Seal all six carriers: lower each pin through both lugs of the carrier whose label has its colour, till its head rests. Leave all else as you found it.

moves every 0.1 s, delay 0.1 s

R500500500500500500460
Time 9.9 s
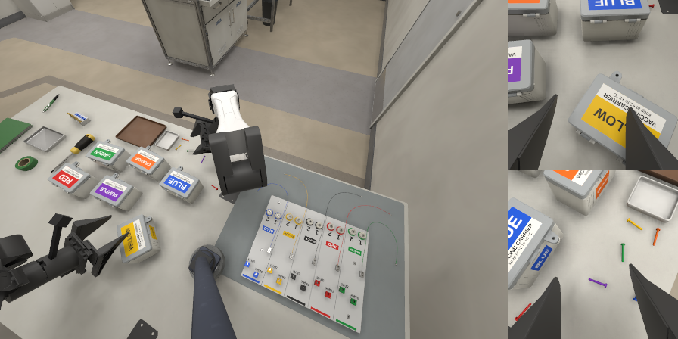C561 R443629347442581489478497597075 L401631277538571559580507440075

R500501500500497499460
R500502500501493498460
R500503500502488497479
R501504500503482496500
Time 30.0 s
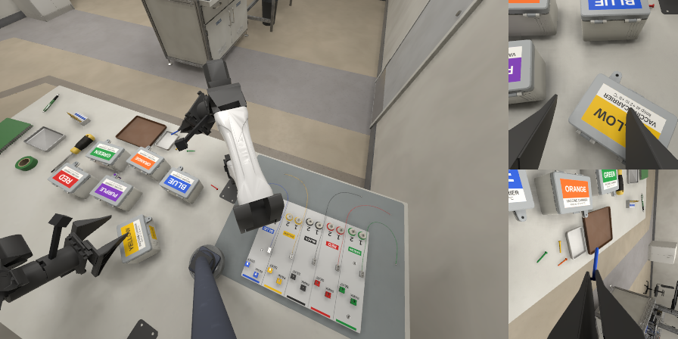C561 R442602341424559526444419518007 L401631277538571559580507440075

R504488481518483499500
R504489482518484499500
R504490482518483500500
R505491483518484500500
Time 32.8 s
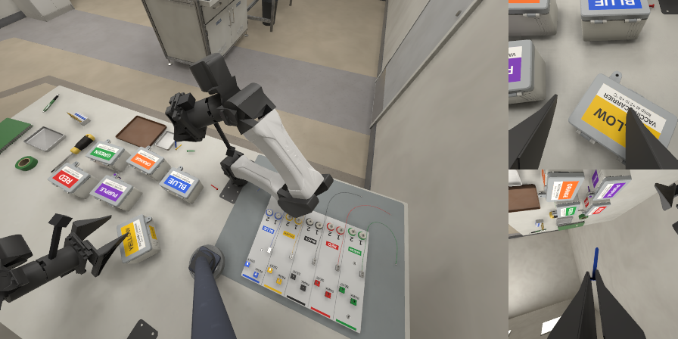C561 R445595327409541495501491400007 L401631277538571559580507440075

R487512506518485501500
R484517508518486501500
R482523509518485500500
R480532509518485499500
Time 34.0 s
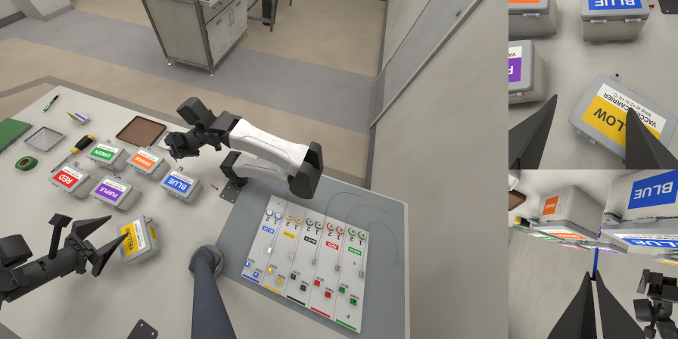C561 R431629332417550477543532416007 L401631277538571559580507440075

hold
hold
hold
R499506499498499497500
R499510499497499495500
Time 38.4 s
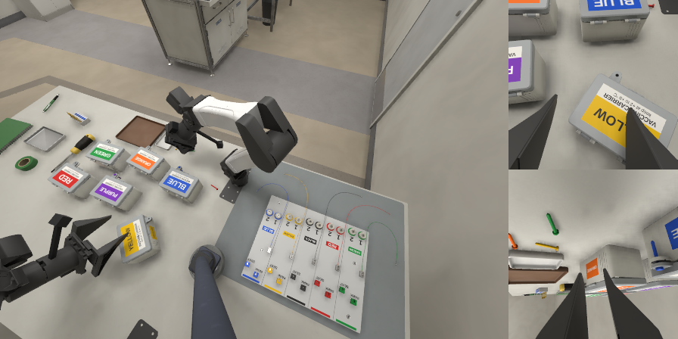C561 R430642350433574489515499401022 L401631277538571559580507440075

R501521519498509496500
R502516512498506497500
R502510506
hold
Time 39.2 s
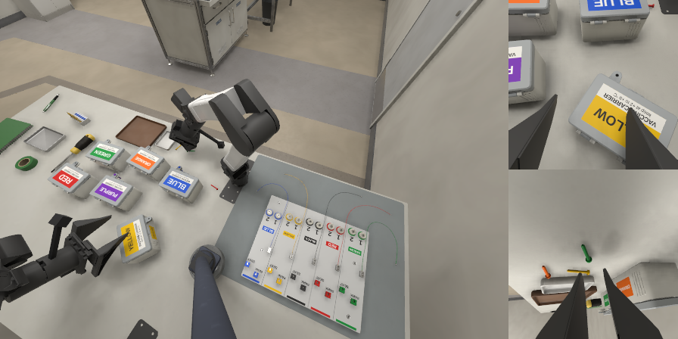C561 R431650358437578494502494400022 L401631277538571559580507440075

R501515501500501498500
R501519500
R501517500
R500512500
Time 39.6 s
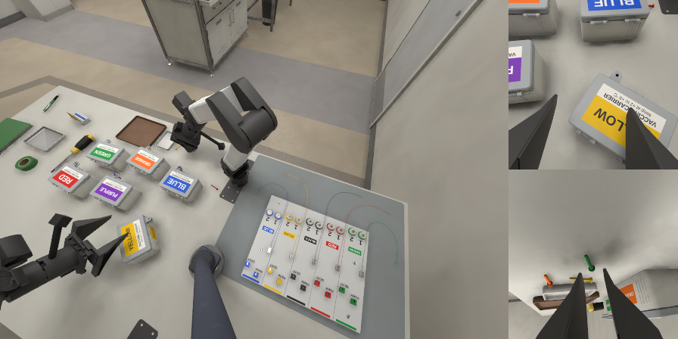C561 R431654358438579495501494400022 L401631277538571559580507440075

R500508500500501499500
R500506500
R500506500500500499478
hold
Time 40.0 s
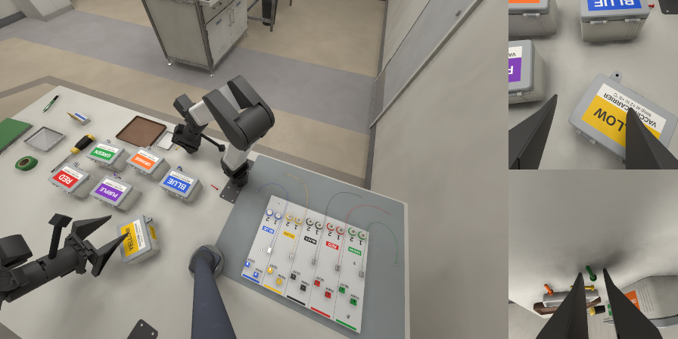C561 R431656358438579495500494400022 L401631277538571559580507440075

hold
hold
hold
hold
R511497499500500499500
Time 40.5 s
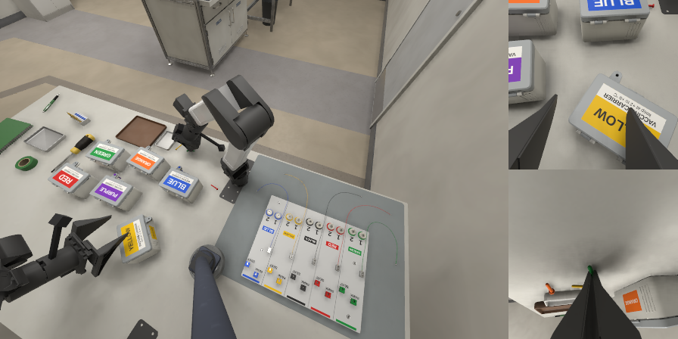C561 R430656359438578495500494400002 L401631277538571559580507440075

R520488500
R528480501501500500500
R531477503
R539489503501499502500
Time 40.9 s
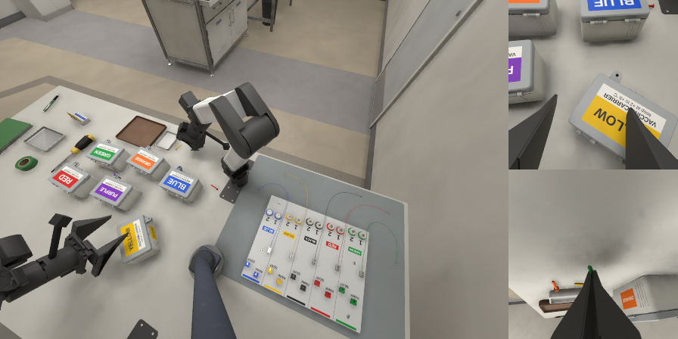C561 R437653359439579496500494400002 L401631277538571559580507440075

R545505500500499502500
R537516499499499502500
R521519497
R508513497
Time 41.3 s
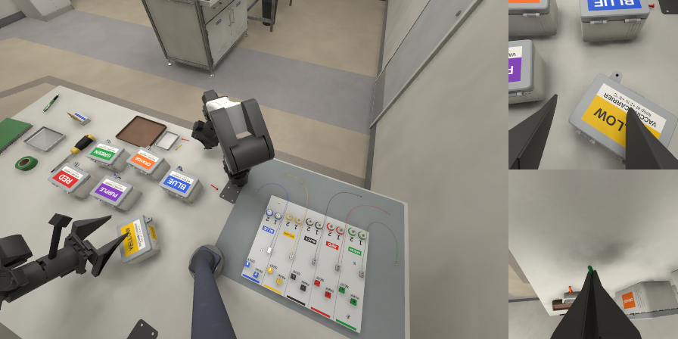C561 R450654360437578496500495400002 L401631277538571559580507440075

R503507497499499500500
hold
hold
R500503497499500500520
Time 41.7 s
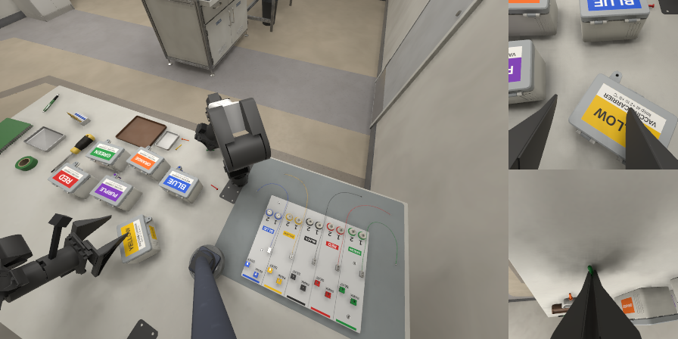C561 R451656360437578496501495400002 L401631277538571559580507440075

hold
hold
R502503495
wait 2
R501493494
R501484494497500499500
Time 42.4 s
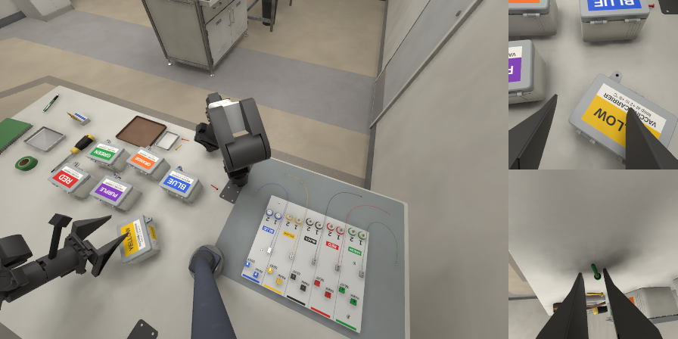C561 R450655360437578497501496400022 L401631277538571559580507440075

R502479495495501494500
R503479496493501488500
R504483496491501483500
R505487495490501480500
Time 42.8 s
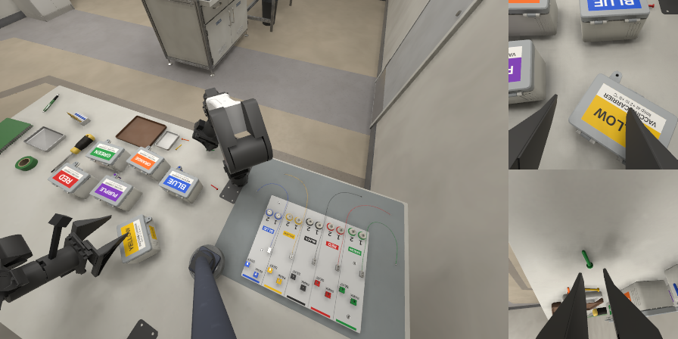C561 R451650358442581492500491400022 L401631277538571559580507440075

R505491496491501478500
R504494497492500478500
R504496499494500477500
R503498500496499477500
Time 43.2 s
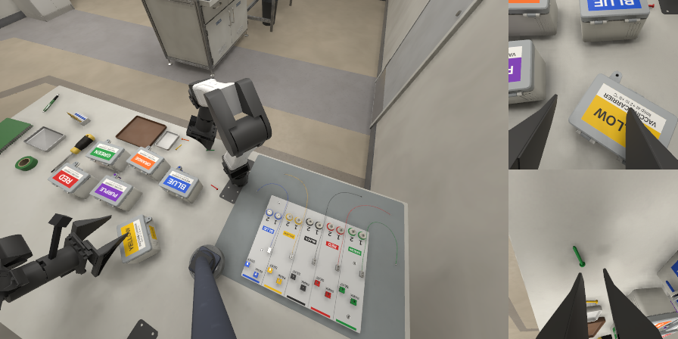C561 R453647356463591483496480402022 L401631277538571559580507440075

R503500501497498477500
R502501502499498477500
R501502503500498477500
R499503504501497477500
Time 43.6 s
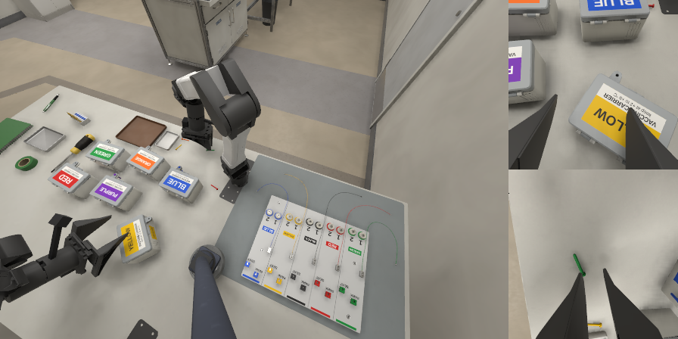C561 R455646356489597478492477403022 L401631277538571559580507440075

R498504504503496478500
R497504504504495478500
R496504504505495478500
R495503505506494478500
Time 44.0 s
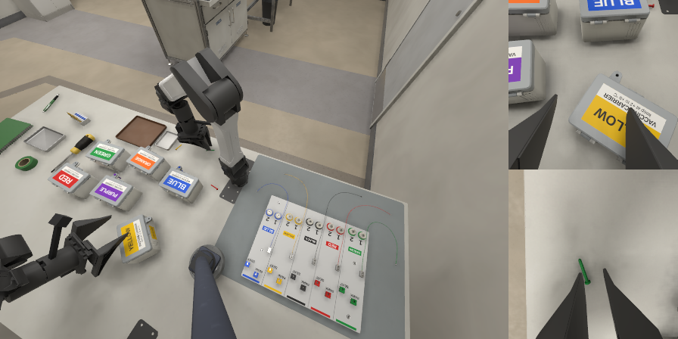C561 R455647357516597480491481402022 L401631277538571559580507440075

R494503505508493479500
R492501505509492480500
R491500505508493483500
R492500504507494486500
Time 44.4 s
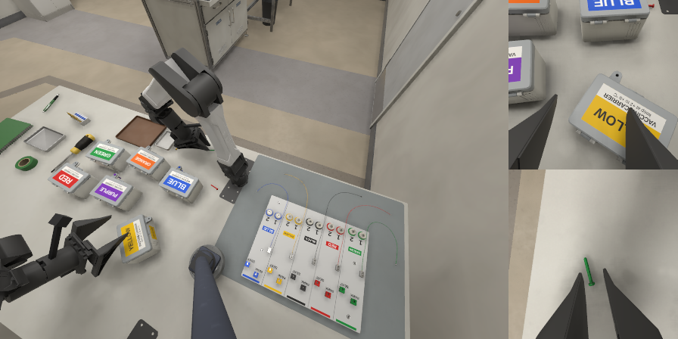C561 R453648359541591490495491400022 L401631277538571559580507440075

R494499503506496491500
R496499502504497494500
R497499501
hold
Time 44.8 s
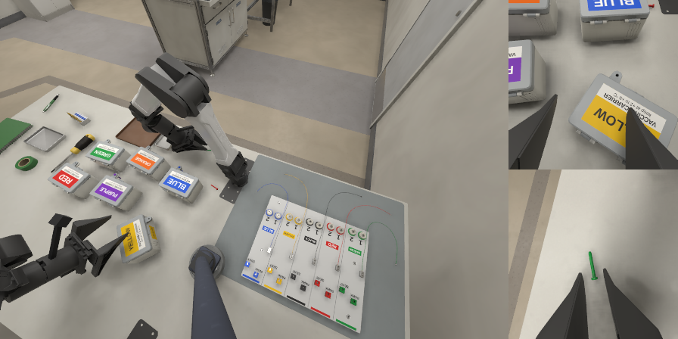C561 R451648360553585499500499400022 L401631277538571559580507440075

hold
hold
R500508500500500499500
R500514499500500498500
R500518499500500498500
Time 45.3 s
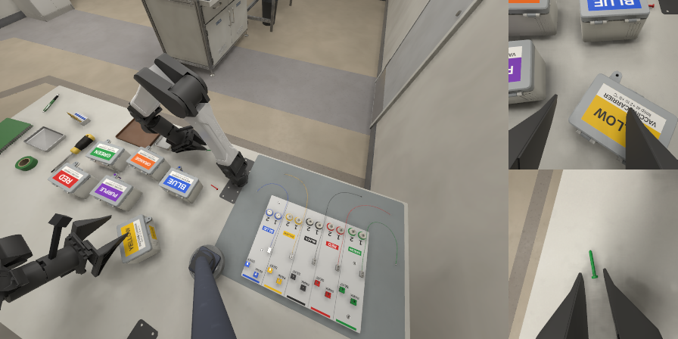C561 R450648360553585499500499400022 L401631277538571559580507440075

R502516499
R501513499
R501509499500500499500
hold
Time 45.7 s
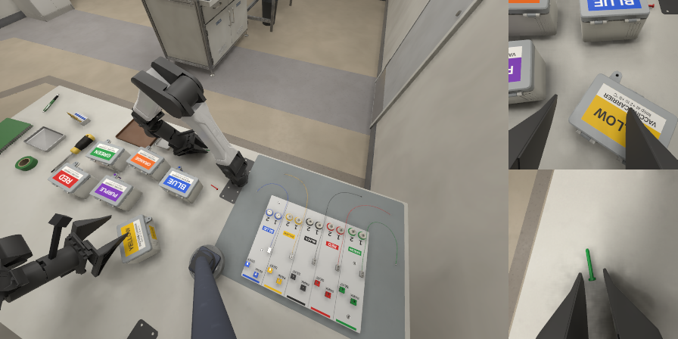C561 R450654360554584499500499400022 L401631277538571559580507440075

R500506499500500499478
hold
hold
hold
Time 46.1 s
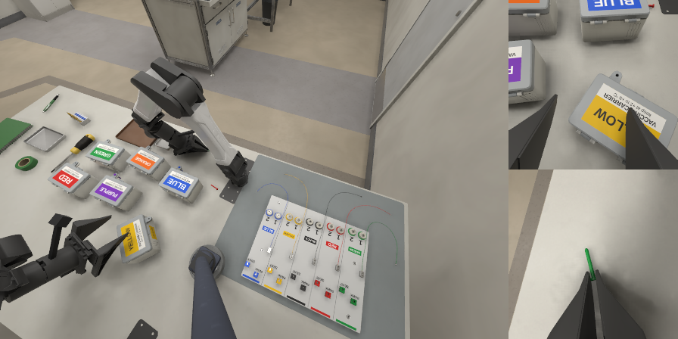C561 R450654360555584499500499400006 L401631277538571559580507440075

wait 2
R501496500
R499486500500500501500
R489475502502501507500
R476469505504502515500
R464471506505503521500
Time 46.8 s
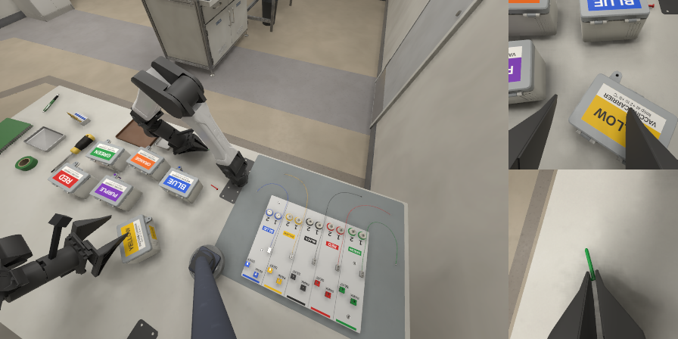C561 R450650360554584499500499400006 L401631277538571559580507440075

R460477505504504523500
R458484503502504522500
R455488502501504523500
R452490502500504523500
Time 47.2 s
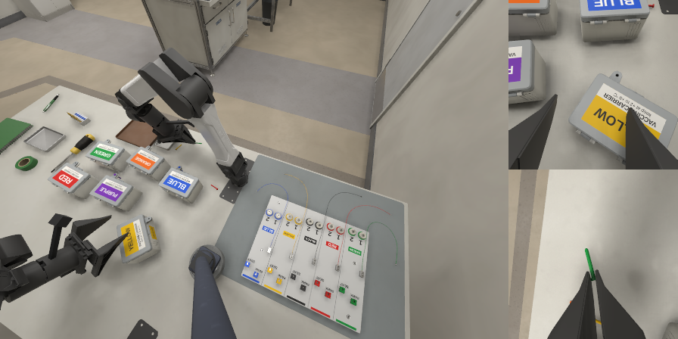C561 R438643362532595501496503400006 L401631277538571559580507440075

R450489503500503524500
R448489503500503524500
R446488503499502524500
R446487503498501524500
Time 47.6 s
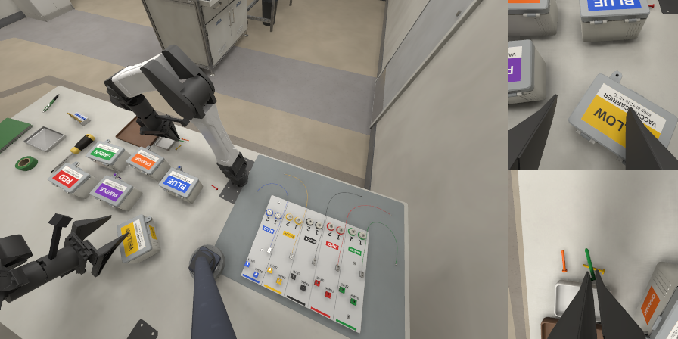C561 R421640362506600500491501400006 L401631277538571559580507440075

R445487503498500524500
R444488501498499524500
R444488502497499523500
R443487502497498523500
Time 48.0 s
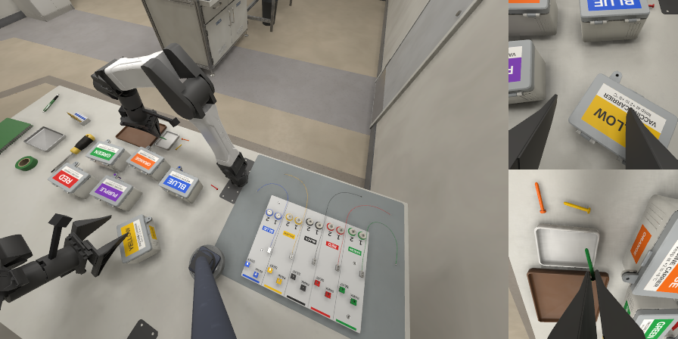C561 R403636363478597498491496400006 L401631277538571559580507440075

R443486501497497523500
R443486500497495523500
R444487500496494522500
R444488500496494522500
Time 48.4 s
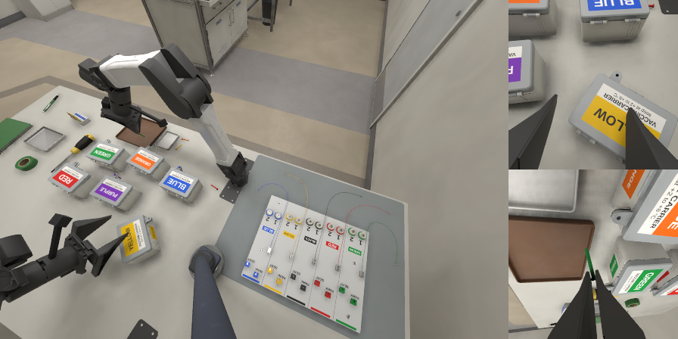C561 R384631364453588493496490401006 L401631277538571559580507440075

R444490498497493522500
R445493498497492522500
R447498497498490521500
R453503497498490518500
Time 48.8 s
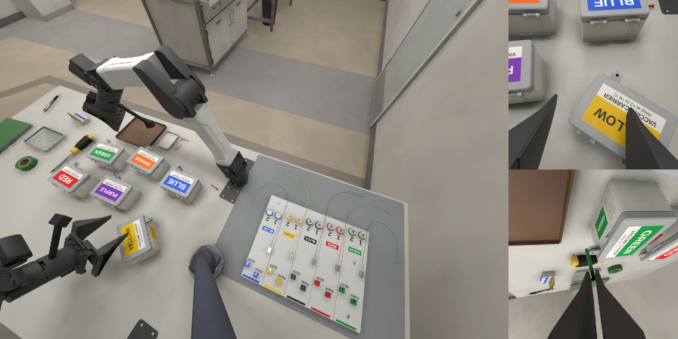C561 R366628364433573486507487401006 L401631277538571559580507440075

R462506496499491515500
R473507497499494510500
R482505498500496507500
R490504499
